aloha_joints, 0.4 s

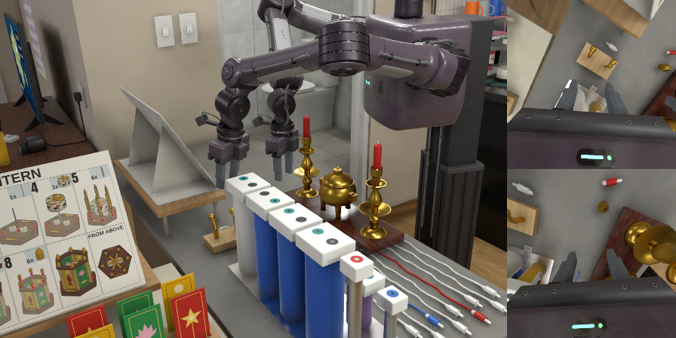R joints 116 14 -126 114 -54 12 50, 389 -44 153, -1 0 -100, -69 -72 0, 50. L joints 110 23 -118 87 -61 16 -70, 567 86 210, 12 -12 -98, -71 -71 0, 44. Torso joints 739. Base. Camera 665 1242 733, -13 -91 -39, -98 17 -5
[1.917, 0.408, -2.053, 1.514, -1.073, 0.273, -1.219, 0.40, 2.019, 0.244, -2.197, 1.995, -0.938, 0.203, 0.867, 0.45, 0.739, 0.000, 0.000, 0.000]

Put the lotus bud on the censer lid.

[1.917, 0.409, -2.053, 1.514, -1.073, 0.273, -1.219, 0.40, 1.887, 0.402, -2.296, 1.940, -0.914, 0.072, 0.204, 0.45, 0.739, 0.000, 0.000, 0.000]
